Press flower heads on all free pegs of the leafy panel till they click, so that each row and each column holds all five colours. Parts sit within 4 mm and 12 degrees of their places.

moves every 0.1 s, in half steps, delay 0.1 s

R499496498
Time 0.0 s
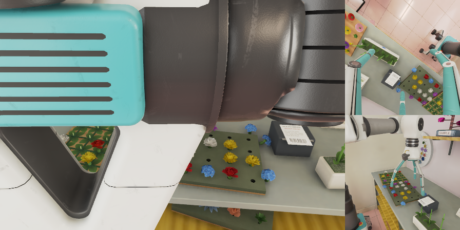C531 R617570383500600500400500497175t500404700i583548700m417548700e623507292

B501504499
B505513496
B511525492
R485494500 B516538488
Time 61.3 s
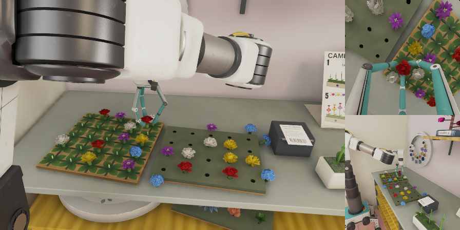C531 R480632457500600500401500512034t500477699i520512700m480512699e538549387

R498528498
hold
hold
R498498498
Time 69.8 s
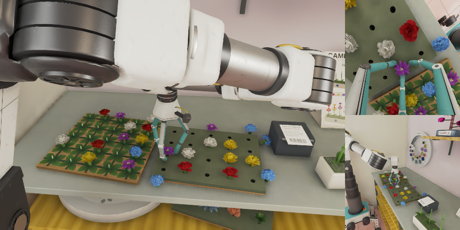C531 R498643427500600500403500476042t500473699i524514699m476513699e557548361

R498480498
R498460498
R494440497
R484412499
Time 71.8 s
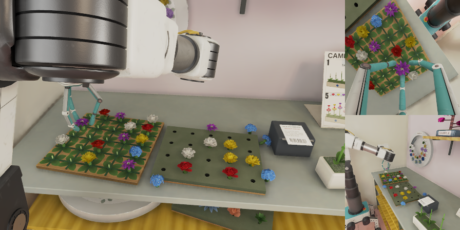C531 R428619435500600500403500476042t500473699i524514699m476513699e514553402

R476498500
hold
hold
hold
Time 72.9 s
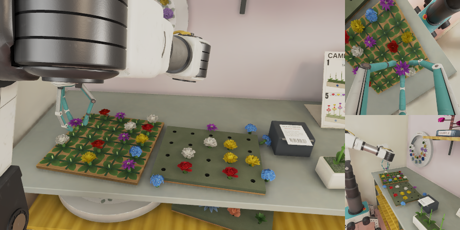C531 R424621435500600500403500476042t500473699i524514699m476513699e510554403

R498572498
R498574498
R498562500
R498546498
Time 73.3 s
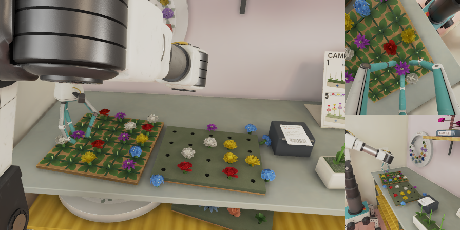C531 R424633435500600500403500476042t500473699i524514699m476513699e509559401

R498528500e501506496
R498514498
hold
hold
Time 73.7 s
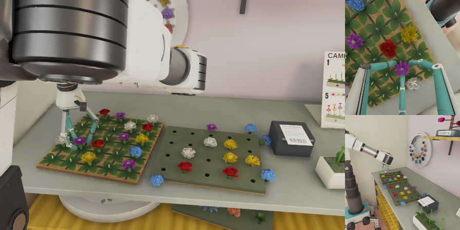C531 R424639435500600500403500476042t500473699i524514699m476513699e508561400

hold
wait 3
R498500498t500494500i505503500m495503500
R498502498t500492500i506503500m494504500
hold
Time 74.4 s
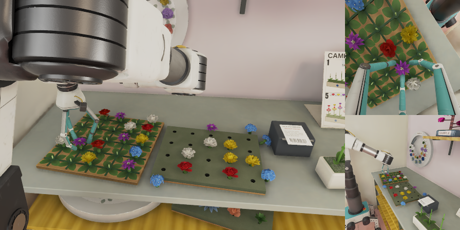C531 R424639435500600500403500476048t500470699i526515699m474515699e508561400

hold
R498496500
R498492500
R498486500
R498482498
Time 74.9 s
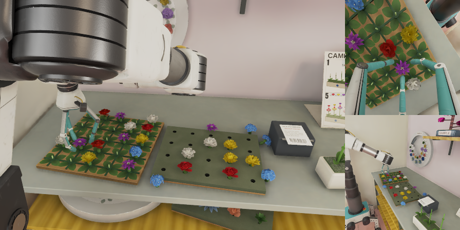C531 R424639436500600500403500476056t500465699i529517699m470517699e508561400

R498476498
R498476498498500498500t500503500i498499500m502499500
R495480503487500490500t500508500i493496500m507496500
R493488507479500482500t500512500i490494500m510494500
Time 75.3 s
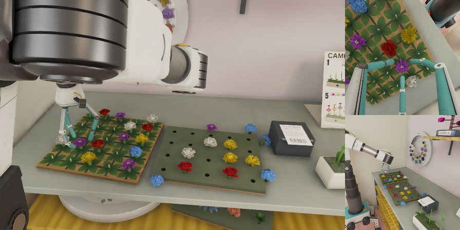C531 R424636435500600500403500476055t500466699i529517699m471517699e508560401

R491492507480500485500t500512500i490494500m510494500
R494494501t500512500i490494500m510494500
Rt500503500i499499500m501499500
R501494496t500509497i488493496m512493496
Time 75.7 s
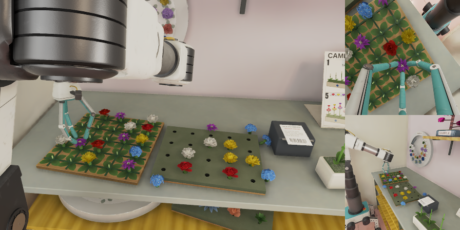C531 R424634436508599489403506475026t500481699i517510699m483510700e501557405

Rt500502500i498499500m502499500
R498498500t500503501i497499501m503499501
R498502500t500498501i501501501m499501501
R498504500t500513495i482490493m518490493
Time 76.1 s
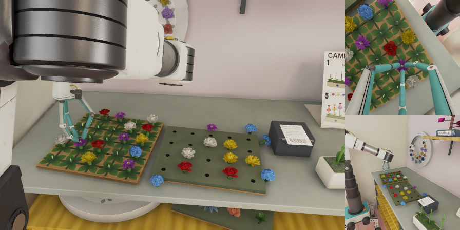C531 R424634436508599489403506475015t500486699i512507699m488507699e501557405

R498506498t500502500i499499500m501499500
R498506498t500505499i494497498m506496498
R498510498t500495503i506504503m494504503
R498512498
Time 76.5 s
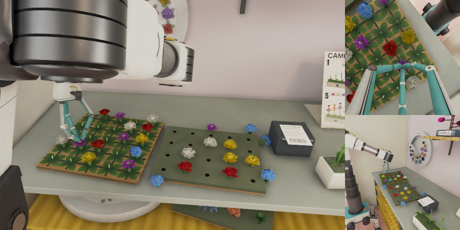C531 R424635436508599489403506475003t500491698i506504697m493504698e501558405

R498512498
R498514498i504503502
hold
Rt500497501i505504503
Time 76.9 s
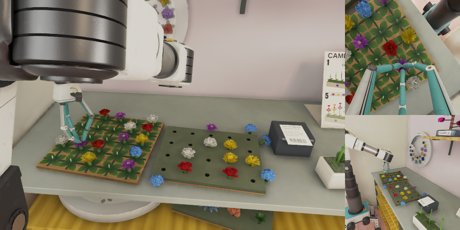C531 R424636436508599490403506475008t500489699i508504698m490506699e501558404

hold
Ri506505503
Rt500496501i506506503
R501510496502500500500t500493501i509508504m498501500
R503498492511500510500t500486501i516512504m493504500
R510480487521502518500t500480501i522516503m489507500
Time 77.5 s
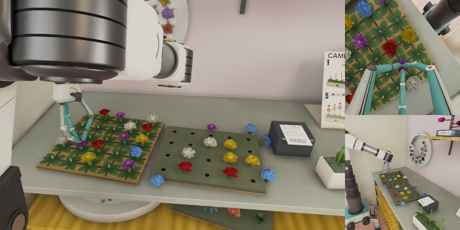C531 R424636436508599490403506475011t500487699i509504698m489507700e500558405

R527460480520500515500t500481500i530520502m486508500
R549444475t500490500i523513500m488507500
R579448472504500503500t500498500i503501499
R605466466i493495500
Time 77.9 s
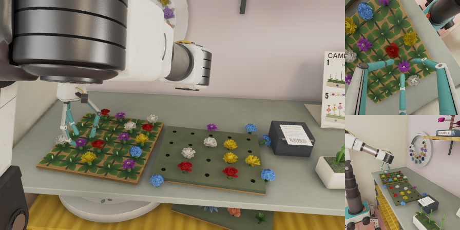C531 R428630434501600500403501476060t500464700i537523700m474515700e512558400

R622482461i491494500
R624492457
R624496457e610470422
R624498457
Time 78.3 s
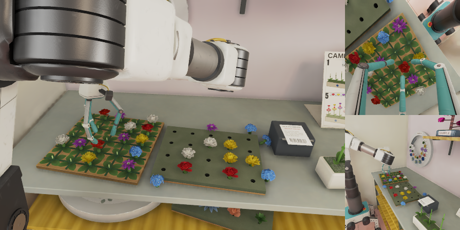C531 R448626428500600501403500476056t500466700i530518700m471517700e531554390

R624498459
R624498457
R626498457
R626498457
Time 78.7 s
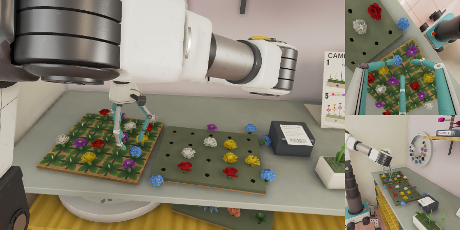C531 R471626421500600501403500476055t500466700i529517700m471517700e549548374

R626498457
R622498459
R616500462
R605504464
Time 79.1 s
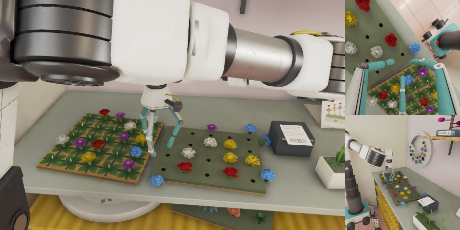C531 R497626413500600501403500476055t500466700i529517700m471517700e565537350

R584508471
R560512479
R532512487
R515510494
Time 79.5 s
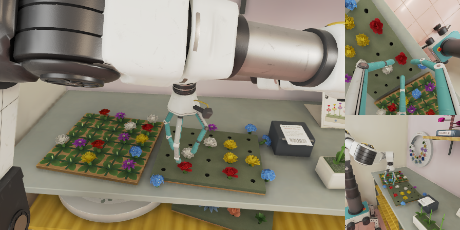C531 R511628408500600500403500476055t500466700i529517700m471517700e568533340

hold
R500502498
hold
hold
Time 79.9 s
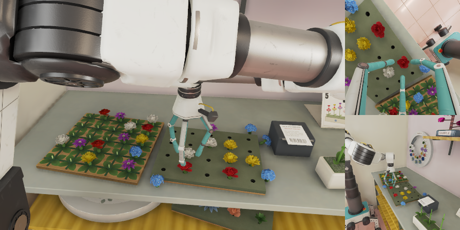C531 R513629408500600500403500476055t500466700i529517700m471517700e569533339

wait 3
R496508499
R496520501
R496532501
R496538499
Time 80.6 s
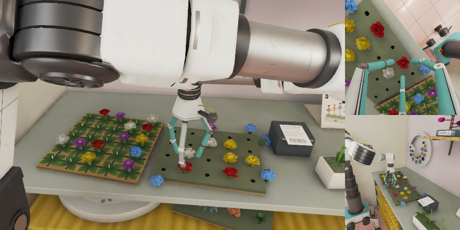C531 R513631408500600500403500476055t500466700i529517700m471517700e568533340

R496542499e497508508
R498542498t500504500i497498500m503498500
R498534500t500506500i495497500m505497500
R498522500t500506500i495497500
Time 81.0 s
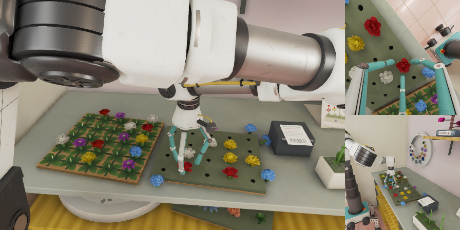C531 R512639408500600500403500476054t500467700i529517700m471517700e567536342

Rt500503499i497498499
R496502497t500503499i497498499m502499499
Rt500501500i499499500m501499500
Rt500502500i499499500m502498500
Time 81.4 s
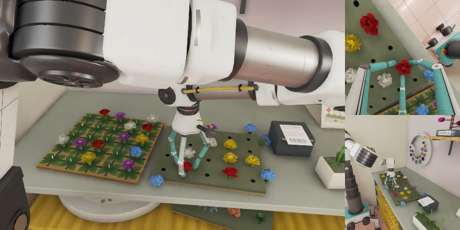C531 R512642408500600500403500476041t500474699i523513700m477514699e567537342

Rt500501500i499499500m502499500
Rt500502500i498499500
Rm502499500
Rt500501500
Rt500501500i498499500
Rt500502500m501499500
Rt500501500i500499500
hold
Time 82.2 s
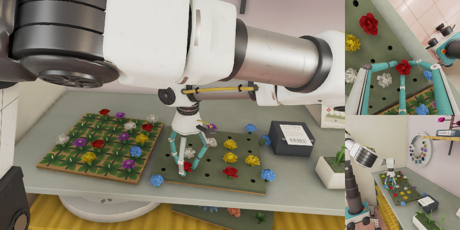C531 R512642408500600500403500476034t500477699i520512699m480512699e567537342

hold
hold
R498490498i500501500
R498480498
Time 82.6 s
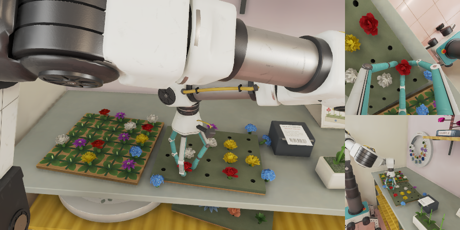C531 R512642408500600500403500476033t500477699i520511699m480511699e567537342

R498460498
R496442499
R488416500
R471400501
